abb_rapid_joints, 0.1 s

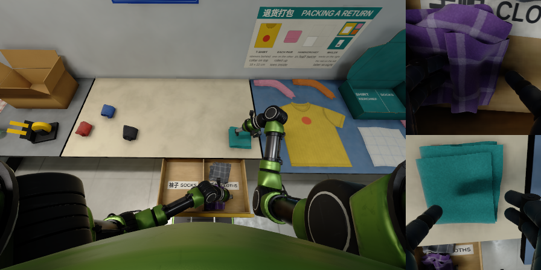R joints 12 5 100 41 -103 86, 515 -238 881, 14 -2 -99, -1 -100 1, 75, tips 0 -47 146, 12 45 147, -12 46 147. L joints -62 -14 89 27 -41 137, 207 -91 700, 0 -1 -100, 0 -100 1, 72, tips 0 48 145, 12 -42 146, -12 -42 147. Torso joints 678. Base. Head 0 62. Camera 96 -1 1665, 47 0 -88, 0 -100 0
T_ROB_R: MoveAbsJ [11.8,5.0,100.4,41.0,-102.6,86.3], vmax, fine, tool0;
T_ROB_R: g_MoveTo 75.0;
T_ROB_R: Set_thumb [0.0,-46.8,145.9];
T_ROB_R: Set_index [11.5,44.9,146.6];
T_ROB_R: Set_middle [-11.5,45.6,146.5];
T_ROB_L: MoveAbsJ [-62.3,-13.7,88.9,27.1,-41.0,137.1], vmax, fine, tool0;
T_ROB_L: g_MoveTo 72.5;
T_ROB_L: Set_thumb [0.0,47.7,145.1];
T_ROB_L: Set_index [11.5,-41.9,146.3];
T_ROB_L: Set_middle [-11.5,-41.7,146.7];
Set_torso [678.1];
Set_base [0.0,0.0,0.0];
Set_head [0.0,62.1];

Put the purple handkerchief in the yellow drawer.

T_ROB_R: g_MoveTo 74.7;
T_ROB_R: Set_thumb [0.0,-46.2,145.6];
T_ROB_R: Set_index [11.5,45.3,146.6];
T_ROB_R: Set_middle [-11.5,45.6,146.6];
T_ROB_L: MoveAbsJ [-62.0,-14.1,89.0,28.3,-40.4,135.9], vmax, fine, tool0;
T_ROB_L: g_MoveTo 73.4;
T_ROB_L: Set_thumb [0.0,48.3,145.1];
T_ROB_L: Set_index [11.5,-42.4,146.4];
T_ROB_L: Set_middle [-11.5,-42.7,147.4];
Set_base [-0.1,-0.1,0.0];
Set_head [0.2,62.1];
